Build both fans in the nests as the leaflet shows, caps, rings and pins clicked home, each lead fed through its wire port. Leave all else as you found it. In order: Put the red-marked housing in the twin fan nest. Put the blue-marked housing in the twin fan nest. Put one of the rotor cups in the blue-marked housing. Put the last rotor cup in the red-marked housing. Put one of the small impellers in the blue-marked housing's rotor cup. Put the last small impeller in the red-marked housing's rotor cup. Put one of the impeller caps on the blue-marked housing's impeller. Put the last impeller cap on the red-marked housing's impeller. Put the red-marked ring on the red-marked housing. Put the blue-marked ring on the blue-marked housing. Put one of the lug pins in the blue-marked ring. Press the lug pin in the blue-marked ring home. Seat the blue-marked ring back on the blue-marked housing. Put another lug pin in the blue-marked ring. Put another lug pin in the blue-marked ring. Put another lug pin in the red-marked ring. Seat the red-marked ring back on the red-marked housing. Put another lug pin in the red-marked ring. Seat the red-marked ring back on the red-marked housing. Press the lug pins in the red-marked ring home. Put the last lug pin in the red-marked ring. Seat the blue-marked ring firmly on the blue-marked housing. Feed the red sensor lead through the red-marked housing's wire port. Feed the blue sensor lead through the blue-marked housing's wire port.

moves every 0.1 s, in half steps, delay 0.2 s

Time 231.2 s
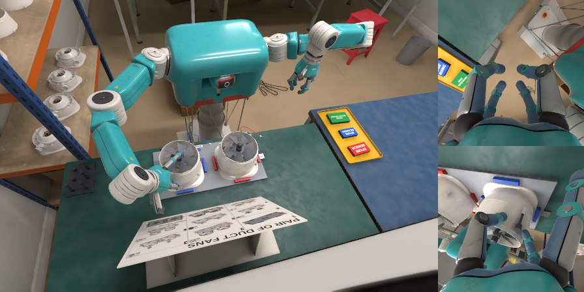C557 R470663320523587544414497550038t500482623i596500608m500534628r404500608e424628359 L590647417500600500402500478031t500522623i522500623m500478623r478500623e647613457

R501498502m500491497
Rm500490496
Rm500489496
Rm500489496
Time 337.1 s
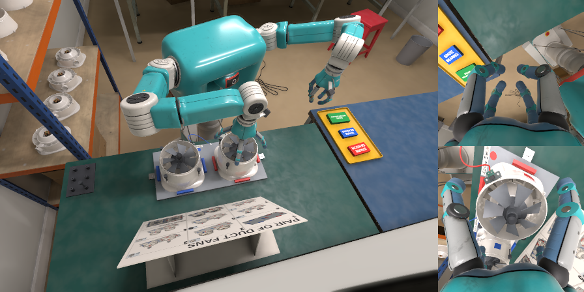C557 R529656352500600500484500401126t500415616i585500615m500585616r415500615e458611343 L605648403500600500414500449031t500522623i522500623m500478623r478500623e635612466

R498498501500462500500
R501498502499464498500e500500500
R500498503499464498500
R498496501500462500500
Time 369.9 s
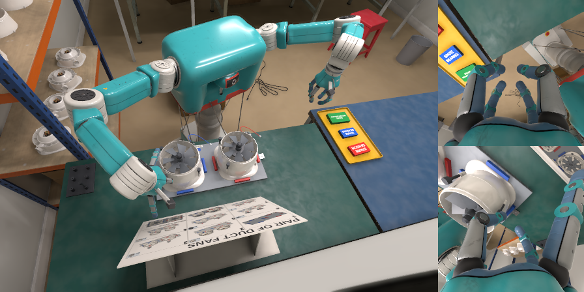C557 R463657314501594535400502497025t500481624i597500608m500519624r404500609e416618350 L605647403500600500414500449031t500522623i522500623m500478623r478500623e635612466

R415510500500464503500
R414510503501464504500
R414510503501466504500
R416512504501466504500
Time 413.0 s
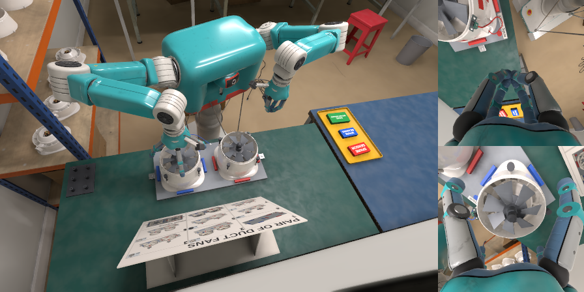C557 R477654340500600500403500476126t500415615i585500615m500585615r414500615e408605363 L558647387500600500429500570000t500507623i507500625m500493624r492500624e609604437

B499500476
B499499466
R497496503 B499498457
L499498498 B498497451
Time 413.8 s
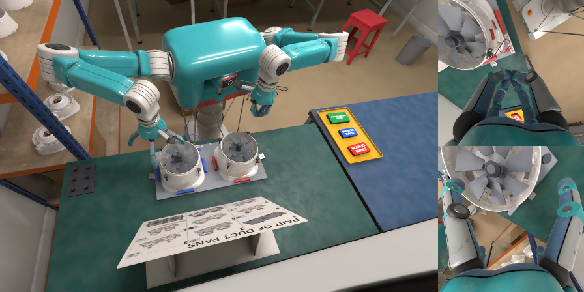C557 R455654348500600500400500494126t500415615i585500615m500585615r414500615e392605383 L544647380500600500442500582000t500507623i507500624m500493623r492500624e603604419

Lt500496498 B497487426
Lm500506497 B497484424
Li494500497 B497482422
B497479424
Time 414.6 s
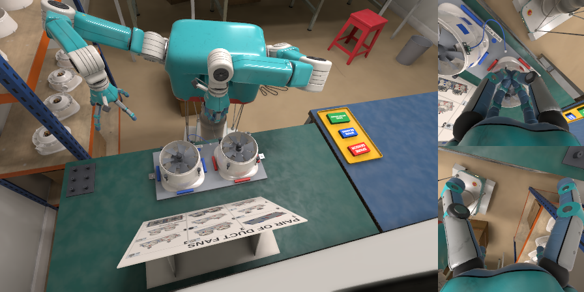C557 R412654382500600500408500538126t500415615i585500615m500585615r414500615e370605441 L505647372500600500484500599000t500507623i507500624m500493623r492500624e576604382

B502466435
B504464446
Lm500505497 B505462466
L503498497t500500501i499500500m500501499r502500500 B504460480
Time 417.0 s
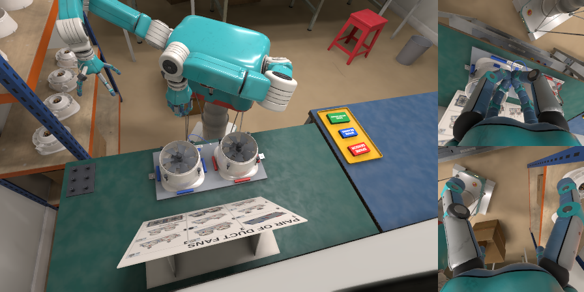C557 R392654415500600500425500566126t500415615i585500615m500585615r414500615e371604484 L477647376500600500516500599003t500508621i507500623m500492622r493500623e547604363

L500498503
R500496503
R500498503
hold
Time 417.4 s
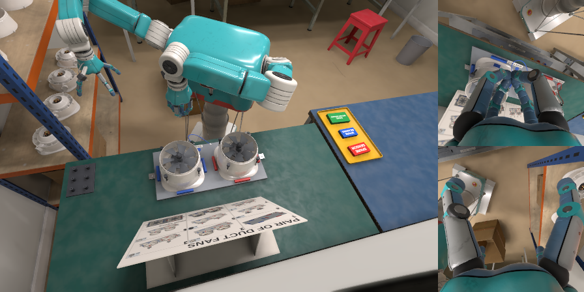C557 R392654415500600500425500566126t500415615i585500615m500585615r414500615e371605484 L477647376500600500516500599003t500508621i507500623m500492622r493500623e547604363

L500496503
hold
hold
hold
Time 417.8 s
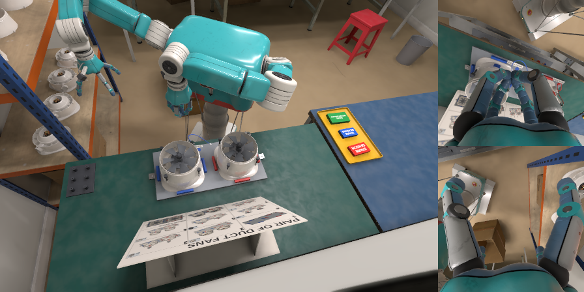C557 R391654415500600500425500566126t500415615i585500615m500585615r414500615e371605484 L477647376500600500516500599003t500508621i507500623m500492622r493500623e547604363

hold
hold
hold
hold
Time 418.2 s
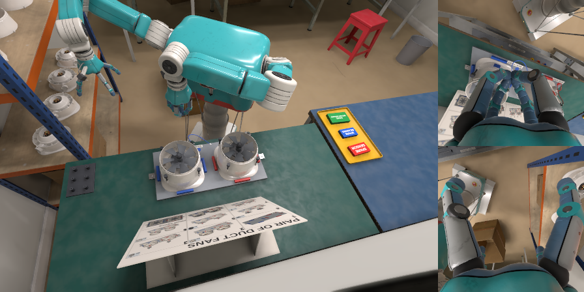C557 R391654415500600500425500566126t500415615i585500615m500585615r414500615e371605484 L477647376500600500516500599003t500508621i507500623m500492622r493500623e547604363

hold
hold
hold
hold
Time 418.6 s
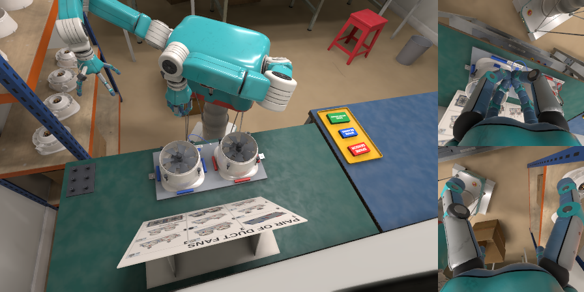C557 R391654415500600500425500566126t500415615i585500615m500585615r414500615e371605484 L477647376500600500516500599003t500508621i507500623m500492622r493500623e547604363

hold
hold
hold
hold
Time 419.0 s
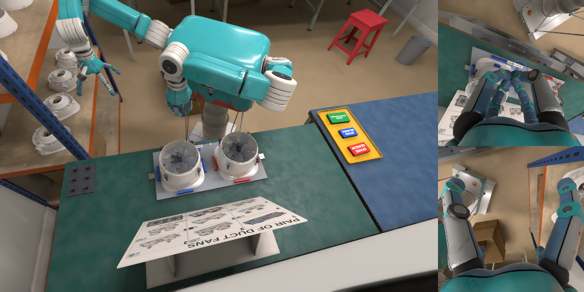C557 R391654415500600500425500566126t500415615i585500615m500585615r414500615e371605484 L477647376500600500516500599003t500508621i507500623m500492622r493500623e547604363

hold
hold
hold
hold
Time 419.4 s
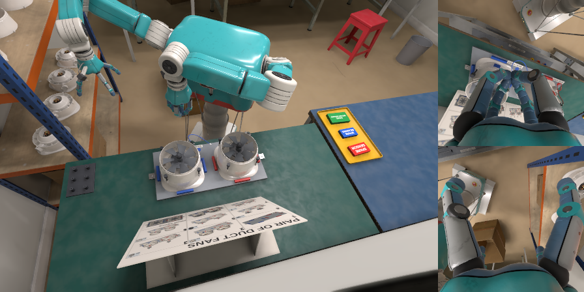C557 R391654415500600500425500566126t500415615i585500615m500585615r414500615e371605484 L477647376500600500516500599003t500508621i507500623m500492622r493500623e547604363

hold
hold
hold
hold
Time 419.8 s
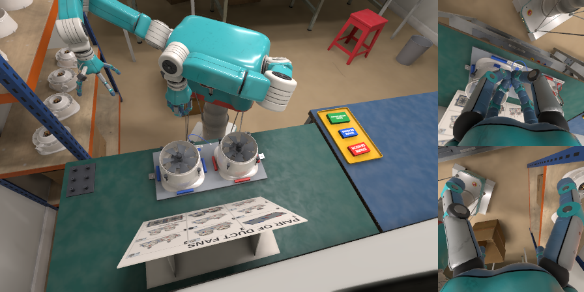C557 R391654415500600500425500566126t500415615i585500615m500585615r414500615e371605484 L477647376500600500516500599003t500508621i507500623m500492622r493500623e547604363

hold
hold
hold
hold
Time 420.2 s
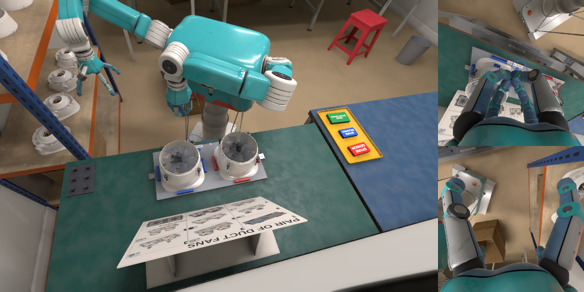C557 R391654415500600500425500566126t500415615i585500615m500585615r414500615e371605484 L477647376500600500516500599003t500508621i507500623m500492622r493500623e547604363

hold
hold
hold
hold
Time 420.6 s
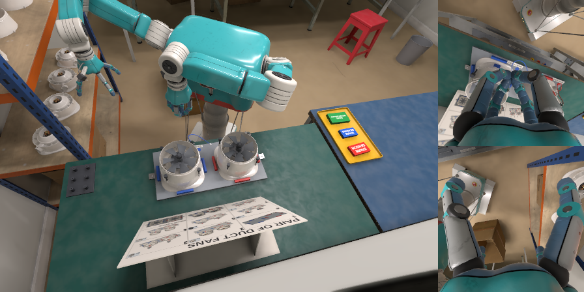C557 R391654415500600500425500566126t500415615i585500615m500585615r414500615e371605484 L477647376500600500516500599003t500508621i507500623m500492622r493500623e547604363

hold
hold
hold
hold
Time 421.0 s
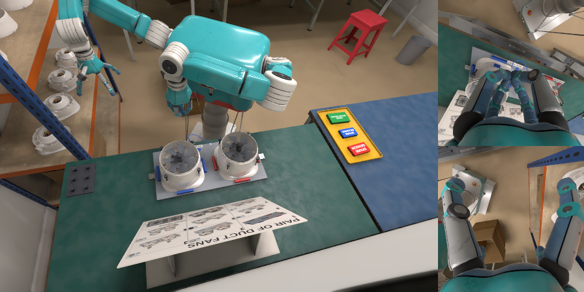C557 R391654415500600500425500566126t500415615i585500615m500585615r414500615e371605484 L477647376500600500516500599003t500508621i507500623m500492622r493500623e547604363

hold
hold
hold
hold
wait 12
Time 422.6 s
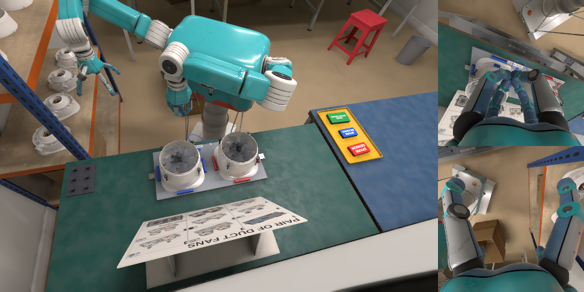C557 R391654415500600500425500566126t500415615i585500615m500585615r414500615e371605484 L477647376500600500516500599003t500508621i507500623m500492622r493500623e547604363

hold
hold
L505504503496482501500
L512512506491462505500t500501500i499500499m500500499r501500499
L518516509488450507500t500509501i508500501m500492500r493500500
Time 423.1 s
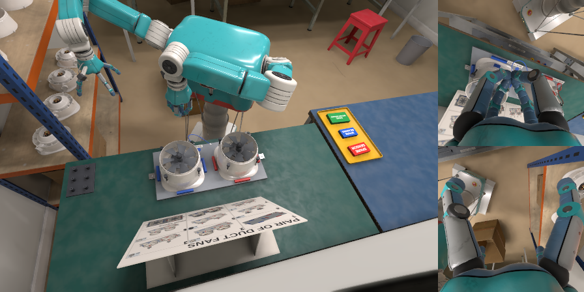C557 R391654415500600500425500566126t500415615i585500615m500585615r414500615e371605484 L477647376500600500516500599003t500508621i507500623m500492622r493500623e547604363

L520518509489442509500t500515501i516500501m500484501r485500501
L520520509489438512500t500514501i516500501m500484501r484500501
L520520509487436513500m500489501r488500501
L519520510489438514500t500503500i505500500m500495500r494500500e518478509
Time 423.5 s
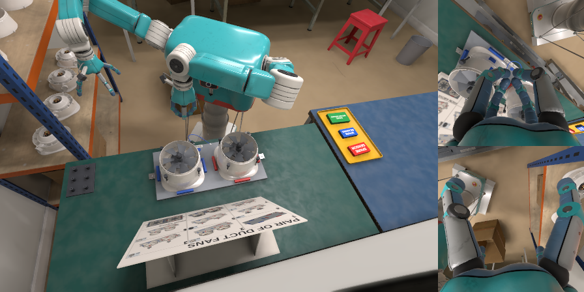C557 R391654415500600500425500566126t500415615i585500615m500585615r414500615e371605484 L480651377497600491480508598016t500516622i513500623m500486622r488500623e551602363

L518520509490438516500m500499500r498500500e518478509
L519520508492438519500t500499501e515482509
L519520508491438520500i499500500r501500500
L520520509492440522500m500501501
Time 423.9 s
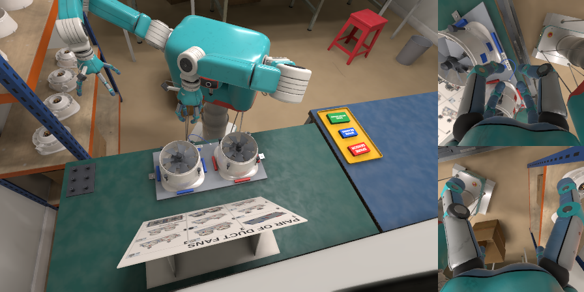C557 R391654415500600500425500566126t500415615i585500615m500585615r414500615e371605484 L484656378493598480436511576035t500524622i524500624m500476623r477500623e555597365

L519520510493440523500t500499500m500501500
L519522508493440526500t500499500m500502500
L518522506493440526500m500501500
L519522508494442528500
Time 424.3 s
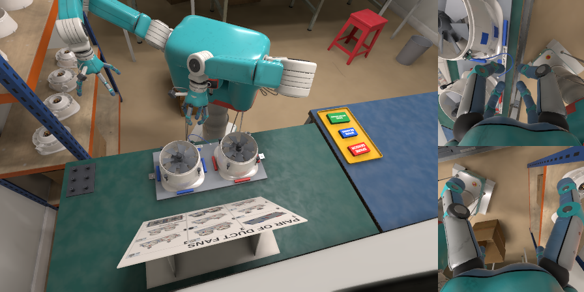C557 R391654415500600500425500566126t500415615i585500615m500585615r414500615e371605484 L488662380488594469408501539033t500523623i523500624m500476623r477500623e558594366

L518522509494444531500
L518524506495444532500e491494508
L515524503495446532500
L511520501497454528500
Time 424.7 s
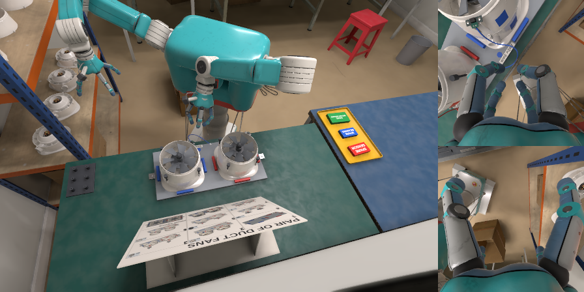C557 R391654415500600500425500566126t500415615i585500615m500585615r414500615e371605484 L492667381484589458402481496032t500522623i523500624m500477623r478500623e558593367

L506516501499464524500
L503508500499480514500
hold
hold
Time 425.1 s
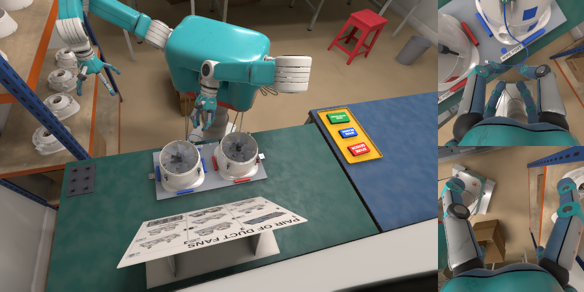C557 R391654415500600500425500566126t500415615i585500615m500585615r414500615e371605484 L495672381481585450416460464032t500522623i523500624m500477623r478500623e555593368

hold
hold
hold
hold
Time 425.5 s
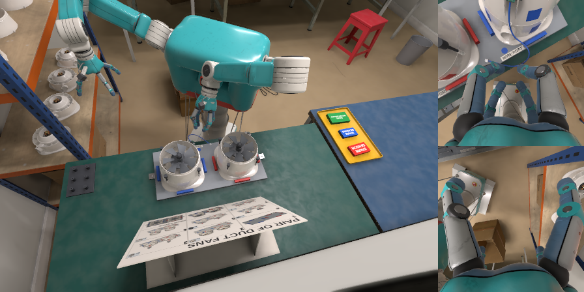C557 R391654415500600500425500566126t500415615i585500615m500585615r414500615e371605484 L495672381481584449417459462032t500522623i523500624m500477623r478500623e554593368

L502508490
L502520477
L498530473
L494530477501500502500
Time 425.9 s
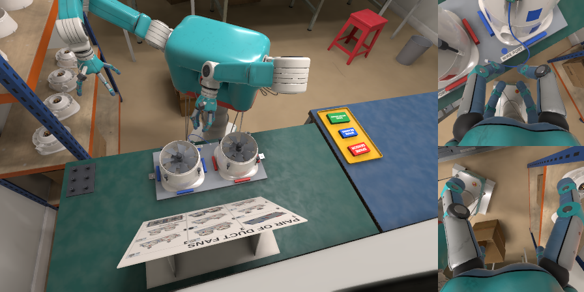C557 R391654415500600500425500566126t500415615i585500615m500585615r414500615e371605484 L495672381481584449417459462032t500522623i523500624m500477623r478500623e555594367

L491524486503496503500
L489514493502490506500
L489504499505484509500
L490498503505484509500e491500502
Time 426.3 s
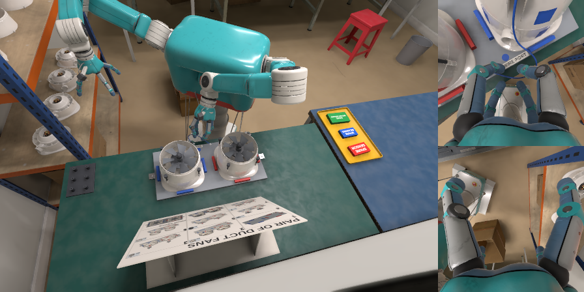C557 R391654415500600500425500566126t500415615i585500615m500585615r414500615e371605484 L494680375481585450418459461032t500522623i523500624m500477623r478500623e554600364

L493496504502490506500
hold
hold
hold
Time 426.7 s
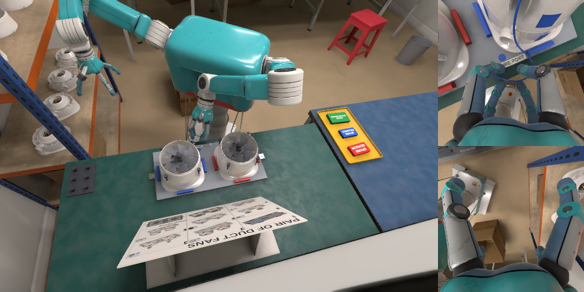C557 R391654415500600500425500566126t500415615i585500615m500585615r414500615e371605484 L491681375481585451425455452032t500522623i523500624m500477623r478500623e552600364

hold
L498496501503494503500t500495500i495500500m500505500r505500500
L494494502506488508500i494500500
L493494504508484509500t500494500i494500500m500506500r506500500
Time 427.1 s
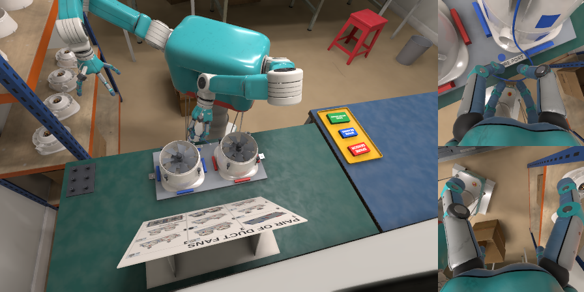C557 R391654415500600500425500566126t500415615i585500615m500585615r414500615e371605484 L491680375481585451425455451032t500522623i523500624m500477623r478500623e552600364

L493496504506482511500t500494500i494500500m500506500r506500500
L491496502506480511500t500494500i494500500m500506500r506500500
L493494501507478512500t500494500i494500500m500506500r506500500
L493494501509476514500t500494499i493500499m500506499r506500499
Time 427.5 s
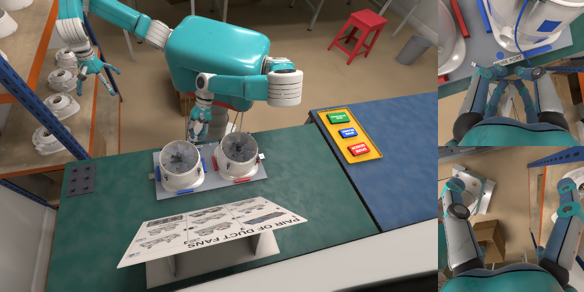C557 R391654415500600500425500566126t500415615i585500615m500585615r414500615e371605484 L490680375481586453434453441019t500516623i517500624m500483624r483500624e552601363

L493496501509476514500t500494499i493500499m500506499r506500499
L496496501505486509500t500495500i494500500m500506500r506500500
L498494501t500496500i494500500m500505500r505500500
L501484504505512493500t500495500i493500500m500505500r506500500
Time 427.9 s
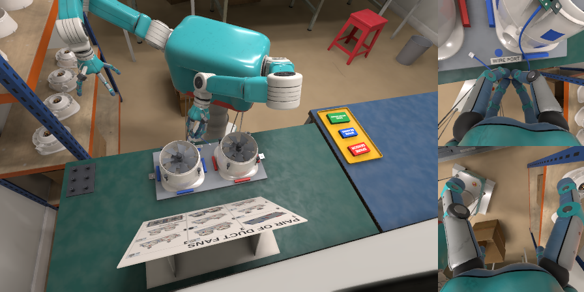C557 R391654415500600500425500566126t500415615i585500615m500585615r414500615e371605484 L488679375481587455451452428005t500508623i510500623m500490623r490500623e552603362

L502474506512526483500t500494499i491500500m500508501r508500501
L506472508517538476500t500493499i491500500m500508501r509500501e527488501
L506472508523546474500m500510499r510500499
L506474508525552474500t500492496i486500494m500514494r514500494
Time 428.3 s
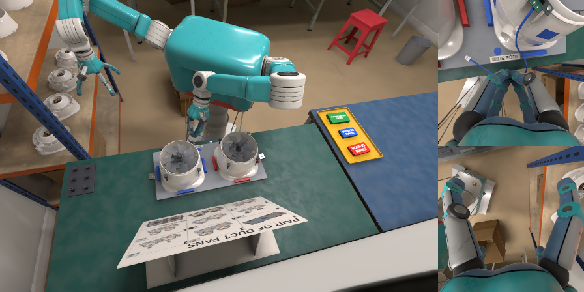C557 R391654415500600500425500566126t500415615i585500615m500585615r414500615e371605484 L488677376483590460443458429000t500506625i506500626m500492625r492500626e555602362

L506476508525556477500t500486492i477500489m500522489r522500489
L505478506526556481500t500484490i473500485m500527485r527500485
L504482507529556484500
L505484506528556487500
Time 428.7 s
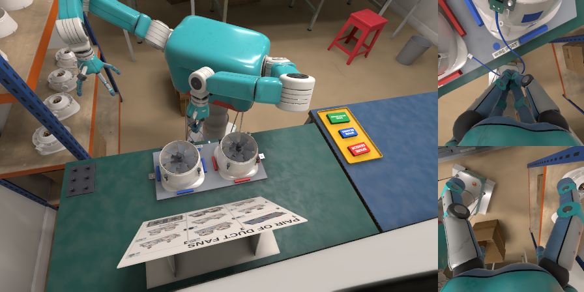C557 R391654415500600500425500566126t500415615i585500615m500585615r414500615e371605484 L489672378490598483414483452000t500505625i506500628m500494628r494500628e560603361

L504486505529556492500
L504488505532558495500
L504490505532556498500
L503492503527546501500
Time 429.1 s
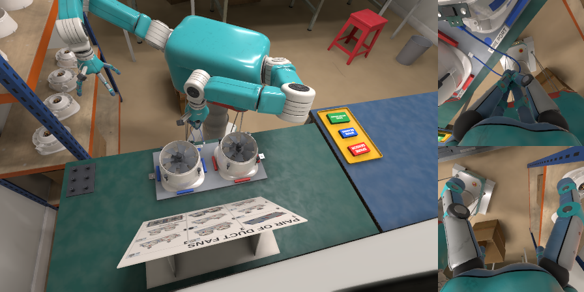C557 R391654415500600500425500566126t500415615i585500615m500585615r414500615e371605484 L490668380497600508400498490000t500505625i506500628m500494628r494500627e561610357

L501494502523536502500
L501498502514522501500
hold
L500498503
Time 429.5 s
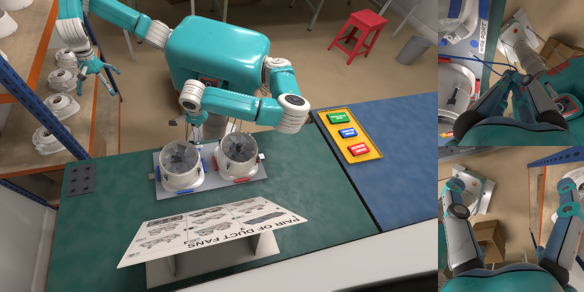C557 R391654415500600500425500566126t500415615i585500615m500585615r414500615e371605484 L491667380504596527403497522000t500505625i506500628m500494628r494500627e560618355

hold
hold
hold
hold
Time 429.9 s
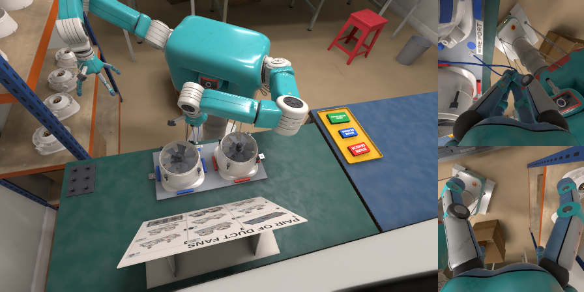C557 R391654415500600500425500566126t500415615i585500615m500585615r414500615e371605484 L491667381505595531404496528000t500505625i506500628m500494628r494500627e559619354

hold
hold
hold
hold
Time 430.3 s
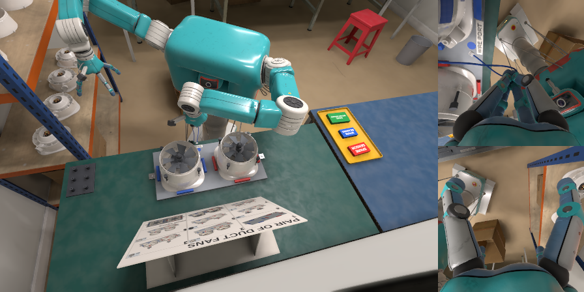C557 R391654415500600500425500566126t500415615i585500615m500585615r414500615e371605484 L491667381505595531404496528000t500505625i506500628m500494628r494500627e559619354

L504504502490506503500
L508512501481514505500
L508516501477518506500
L510520500475518507500e505488503
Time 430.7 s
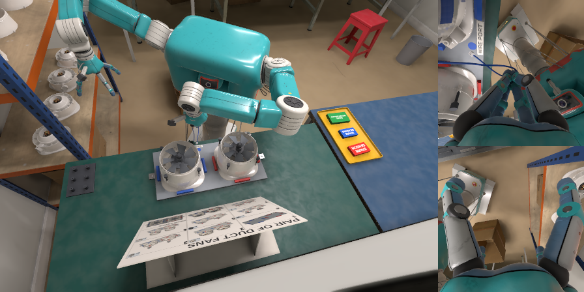C557 R391654415500600500425500566126t500415615i585500615m500585615r414500615e371605484 L491668380505596528405496530000t500505625i506500628m500494628r494500627e560619354

L507518496478516505500e505486503
L505514496481512505500e504492502
L504518492479510506500
L504522486475512507500
